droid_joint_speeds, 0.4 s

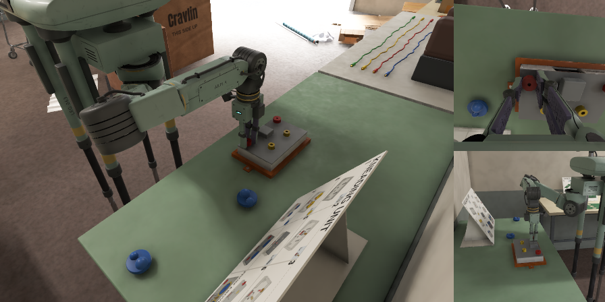R joints 47 108 -74 134 114 -89 86, 517 135 69, 0 0 -100, -7 100 0, 25. Torso joints 620. Base. Camera 943 -399 622, -52 54 -66, 74 67 -3

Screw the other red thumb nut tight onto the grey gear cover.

[0.00, 0.00, 0.00, 0.01, -0.02, 0.01, 1.95, 0.87, 0.003, 0.000, 0.000, 0.000]
